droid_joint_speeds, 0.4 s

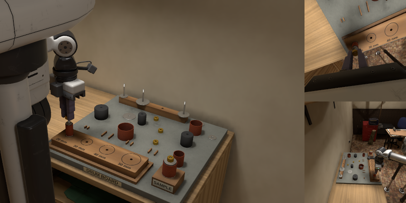R joints -94 106 87 139 77 80 -34, 532 124 930, 0 0 -100, -18 -98 0, 16. Torso joints 628. Base. Camera -163 -486 1455, 80 38 -46, 46 -89 7

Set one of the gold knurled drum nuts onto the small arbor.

[0.01, -0.18, -0.06, -0.02, 0.07, 0.17, 2.07, 0.91, 0.000, 0.000, 0.000, 0.000]
